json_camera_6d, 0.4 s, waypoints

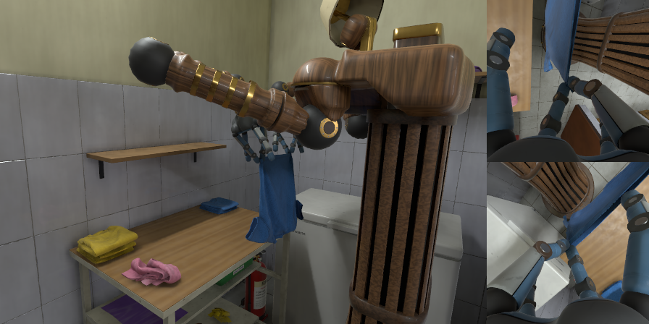R 209 -57 1290, 15 98 -12, -76 19 62, 0, tips 0 -10 181, 116 0 177, 0 8 183, -116 0 177. L 57 -17 1074, 32 94 9, 89 -33 31, 0, tips 0 11 182, 116 0 177, 1 -6 182, -116 0 177. Base. Camera 592, 3 -98 -17
{"right": {"position": [0.209, -0.057, 1.290], "rotation": [-0.636, 0.000, -0.771, -0.757, 0.190, 0.625], "gripper": 0.000, "thumb": [0.000, -0.010, 0.181], "index": [0.116, 0.000, 0.177], "middle": [0.000, 0.008, 0.183], "ring": [-0.116, 0.000, 0.177]}, "left": {"position": [0.057, -0.017, 1.074], "rotation": [-0.322, 0.017, 0.947, 0.891, -0.334, 0.308], "gripper": 0.000, "thumb": [0.000, 0.011, 0.182], "index": [0.116, 0.000, 0.177], "middle": [0.001, -0.006, 0.182], "ring": [-0.116, 0.000, 0.177]}, "base": [0.000, 0.000, 0.000]}

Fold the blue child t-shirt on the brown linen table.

{"right": {"position": [0.210, -0.008, 1.296], "rotation": [-0.749, 0.046, -0.661, -0.643, 0.189, 0.742], "gripper": 0.000, "thumb": [0.000, 0.003, 0.174], "index": [0.116, 0.000, 0.176], "middle": [0.000, -0.012, 0.173], "ring": [-0.116, 0.000, 0.176]}, "left": {"position": [0.059, 0.037, 1.082], "rotation": [-0.325, 0.020, 0.945, 0.896, -0.314, 0.315], "gripper": 0.000, "thumb": [0.000, -0.004, 0.174], "index": [0.116, 0.000, 0.177], "middle": [0.000, 0.012, 0.173], "ring": [-0.116, 0.000, 0.177]}, "base": [0.000, 0.000, 0.000]}
